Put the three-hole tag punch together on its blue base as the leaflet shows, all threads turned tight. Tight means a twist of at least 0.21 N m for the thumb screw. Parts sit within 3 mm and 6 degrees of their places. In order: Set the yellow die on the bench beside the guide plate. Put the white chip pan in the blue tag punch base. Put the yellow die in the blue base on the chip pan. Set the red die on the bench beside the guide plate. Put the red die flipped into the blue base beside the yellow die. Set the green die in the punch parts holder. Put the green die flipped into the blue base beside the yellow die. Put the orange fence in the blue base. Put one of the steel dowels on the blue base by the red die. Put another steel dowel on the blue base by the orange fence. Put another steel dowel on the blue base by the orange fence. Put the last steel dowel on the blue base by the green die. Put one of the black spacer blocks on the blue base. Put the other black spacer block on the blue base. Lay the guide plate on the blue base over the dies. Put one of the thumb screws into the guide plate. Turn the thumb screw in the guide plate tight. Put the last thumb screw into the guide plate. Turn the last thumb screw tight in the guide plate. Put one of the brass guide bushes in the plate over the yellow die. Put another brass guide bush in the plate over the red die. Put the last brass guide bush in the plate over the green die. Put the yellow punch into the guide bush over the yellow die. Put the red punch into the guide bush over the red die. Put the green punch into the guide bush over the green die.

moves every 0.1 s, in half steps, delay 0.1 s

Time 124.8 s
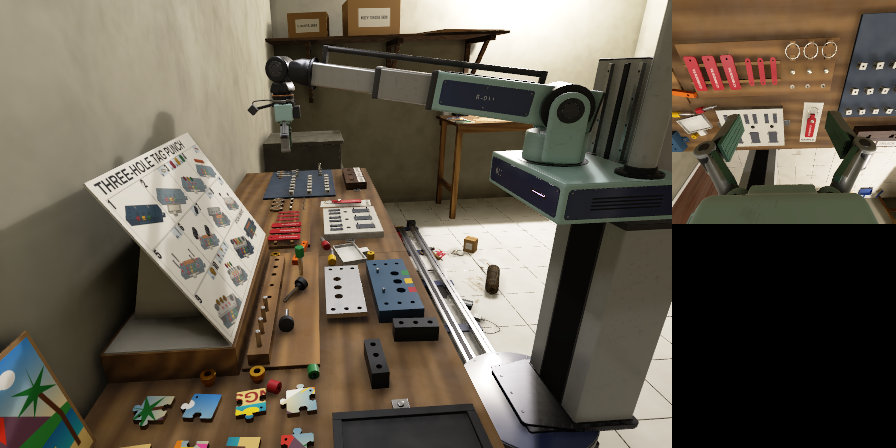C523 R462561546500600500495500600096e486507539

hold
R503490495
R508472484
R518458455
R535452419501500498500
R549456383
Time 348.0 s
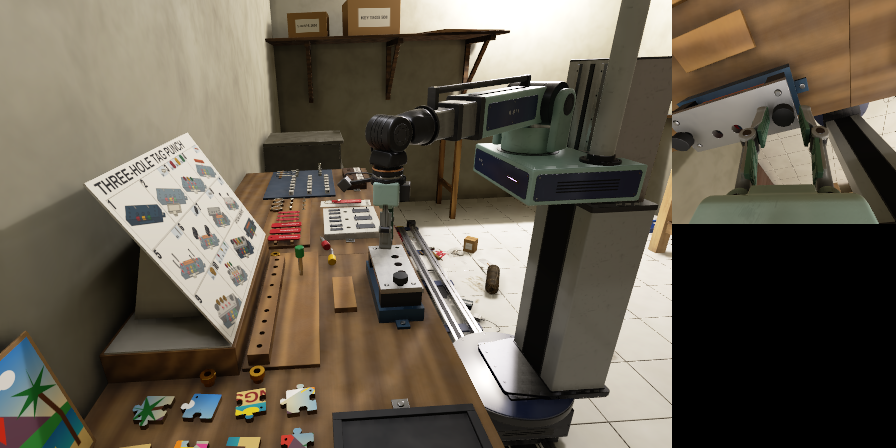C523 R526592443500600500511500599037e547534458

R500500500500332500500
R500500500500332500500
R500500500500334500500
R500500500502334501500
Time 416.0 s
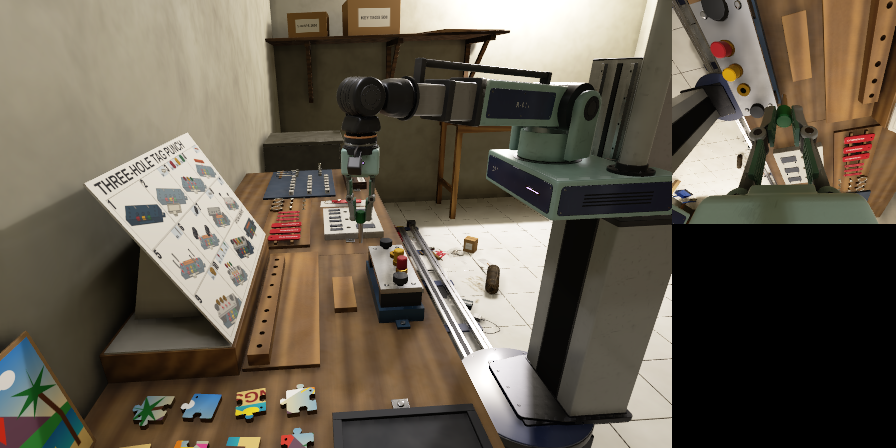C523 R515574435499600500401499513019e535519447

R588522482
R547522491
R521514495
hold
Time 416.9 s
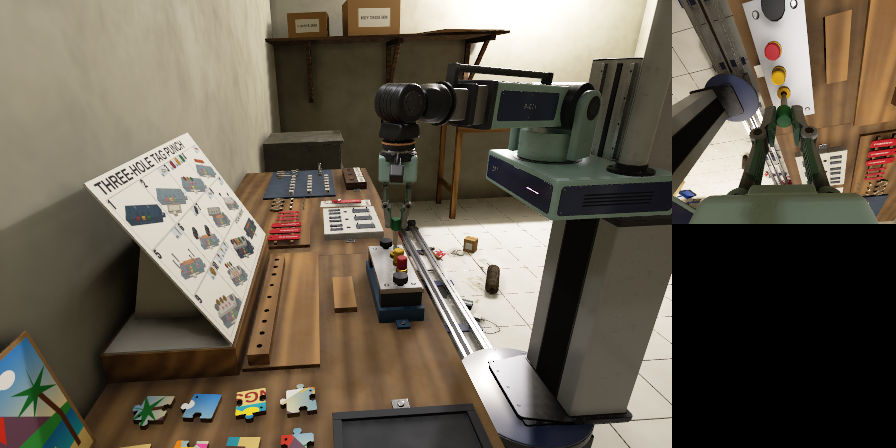C523 R530577432500600500401500513019e551522446

R500522500
R500526500
R500528500
R500534500
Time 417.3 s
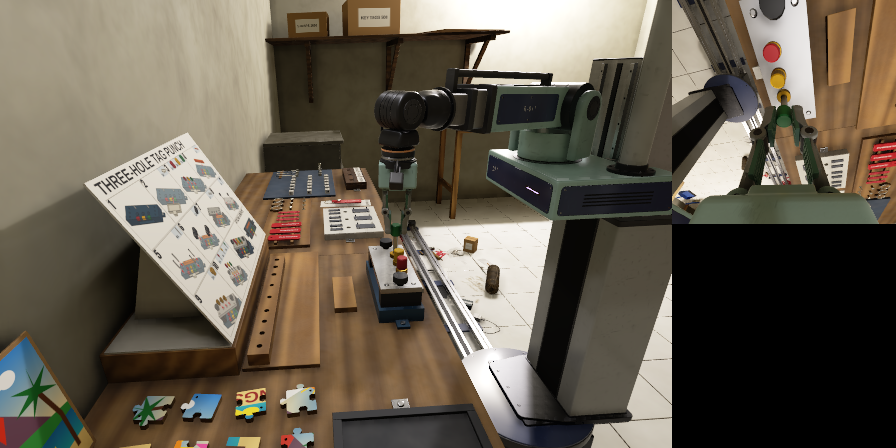C523 R530581432500600500401500513019e551525446

R500538500
R500538500
R500534500
R500526500
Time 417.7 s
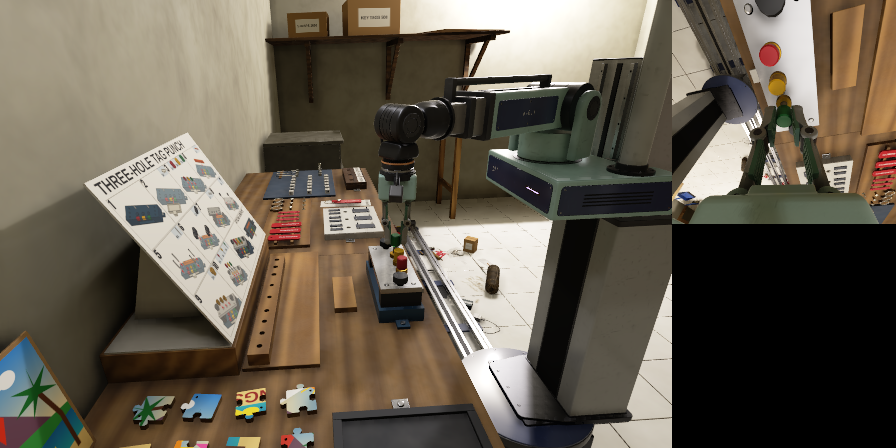C523 R530587432500600500401500513019e551529446

R500520500
R500514500
R500510500
R500506500
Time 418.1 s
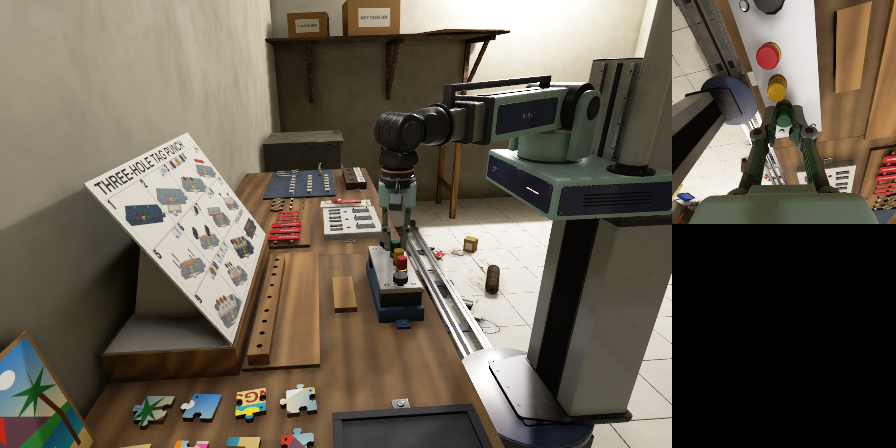C523 R530590432500600500401500513019e551532446

hold
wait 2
R500500500500500500510
R500500500500500500509
hold
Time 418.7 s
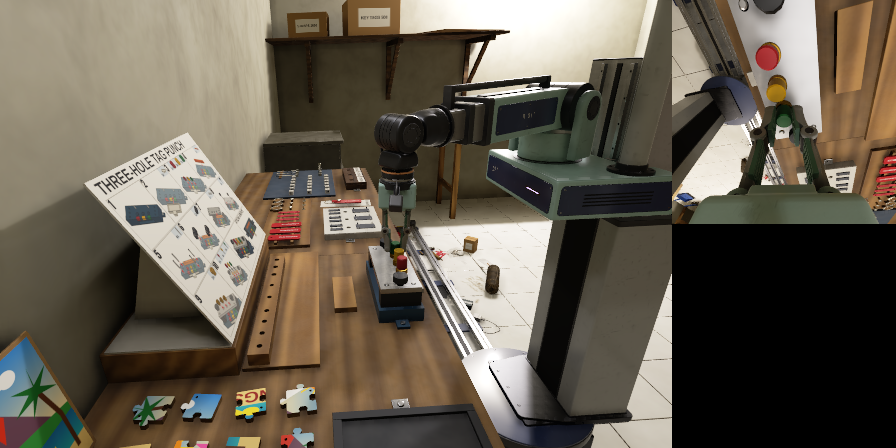C523 R530590432500600500401500513019e551533446

hold
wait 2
R500482500
R500462500500500500540
R501428498500500500540
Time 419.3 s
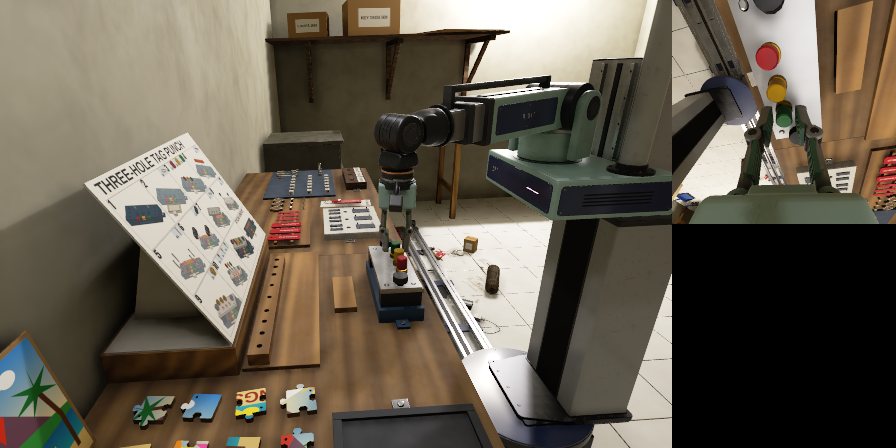C523 R530590432500600500401500513028e551533446

R502402496500500500540
R501378489500500500540
R501368485500500500533
R502388479
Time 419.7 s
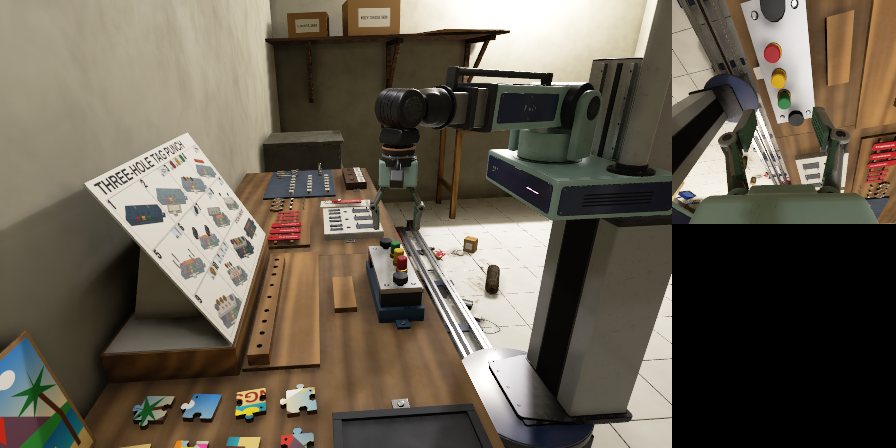C523 R530577432500600500401500513068e551522445

R503420477
R503456481
hold
hold
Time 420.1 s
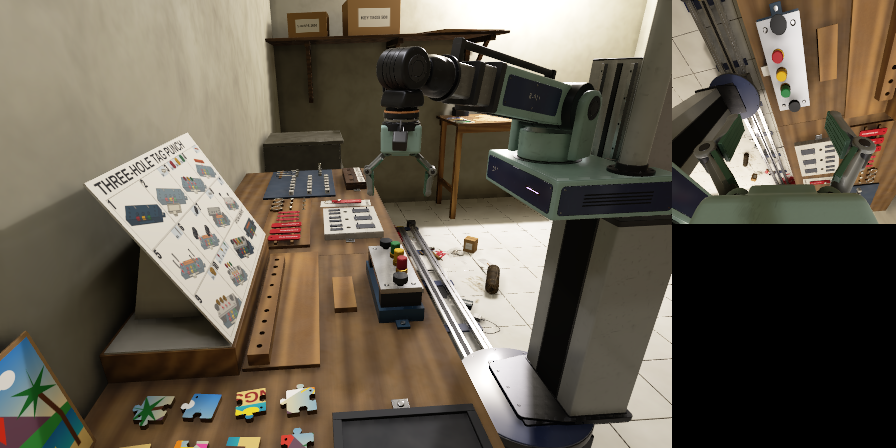C523 R530562429500600500401500513096e551510442

hold
R500498500
hold
hold
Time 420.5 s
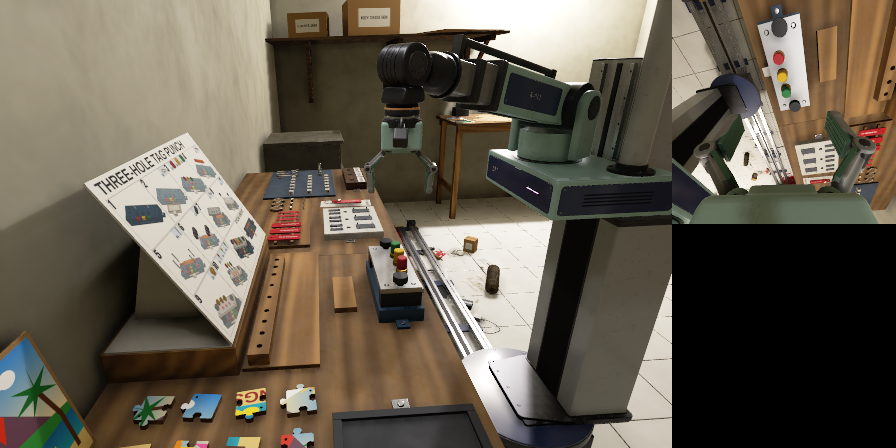C523 R530561428500600500401500513096e551509442

hold
hold
hold
hold
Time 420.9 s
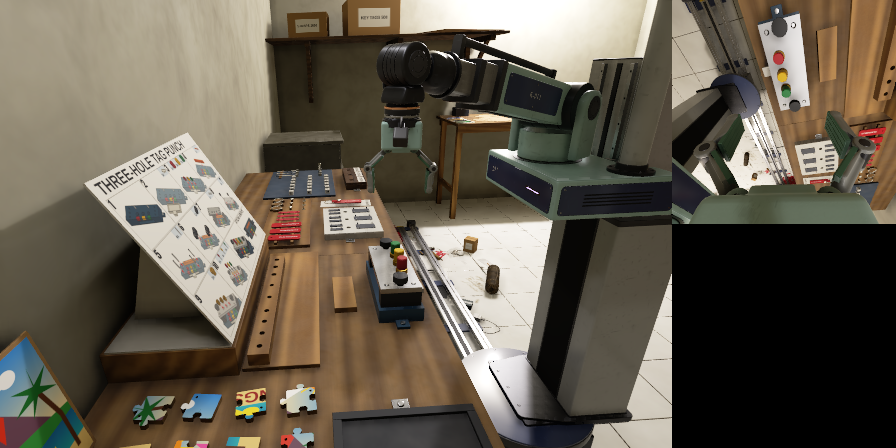C523 R530561428500600500401500513096e551509442

hold
hold
hold
hold
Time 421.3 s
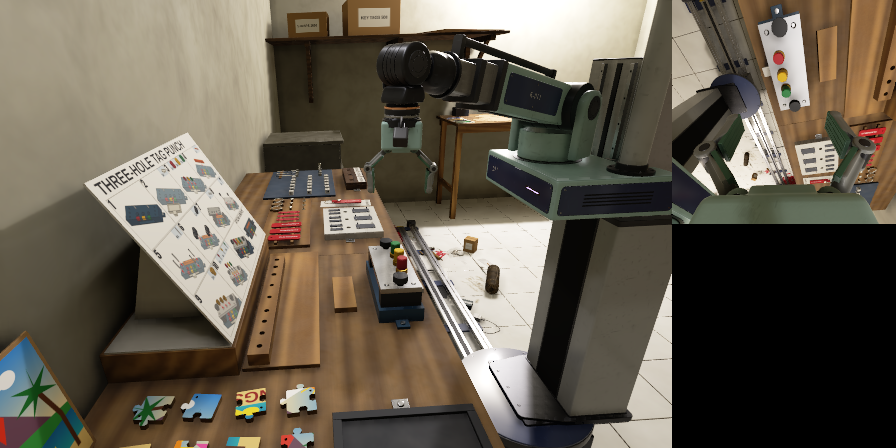C523 R530561428500600500401500513096e551509442

done
